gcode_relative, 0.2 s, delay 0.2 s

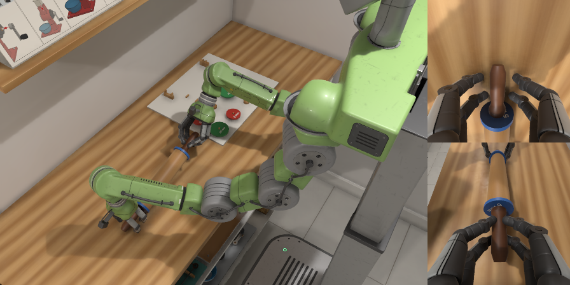R 518 66 92, 4 62 -78, 100 1 5, 8, tips 19 -10 146, 18 14 146, -18 11 146, -18 -10 146. L 521 386 20, 0 -18 -98, 100 -1 0, 49, tips 19 31 148, 18 -34 148, -18 -27 147, -18 27 147. Base. Camera -80 832 1171, 36 -56 -74, -83 -55 1

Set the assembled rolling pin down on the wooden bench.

T1 G91 G1 X0.0 Y0.0 Z0.0 A0.0 B0.0 C0.0 S0.0
T2 G91 G1 X-0.4 Y-0.1 Z2.7 A0.0 B0.0 C0.0 S41.0
T2 M100 (index) 0.0 3.4 -0.5
